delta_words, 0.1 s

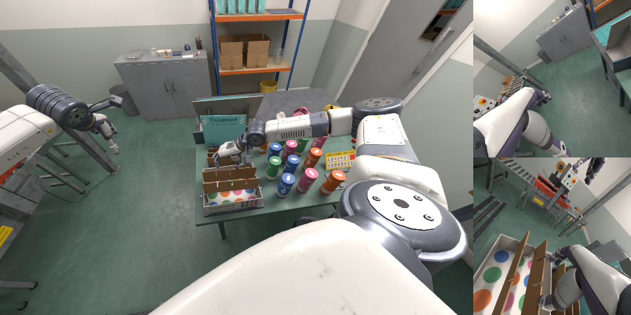R -40 554 430, -3 100 4, -99 -3 17, 70, tips 15 4 124, 24 89 125, 7 89 125, -10 41 66, -21 39 59. L -433 387 408, 0 100 0, 53 0 -85, 96, tips 15 12 123, 21 -106 124, 4 -106 125, -13 -107 122, -28 -104 102. Base. Camera 737, 0 76 65, 100 0 0

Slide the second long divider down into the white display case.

R away 1 tipnear 1 ccw 10 tipright 1t500500500i500500500m500500500r500500500l500501499 L right 0 B500500500
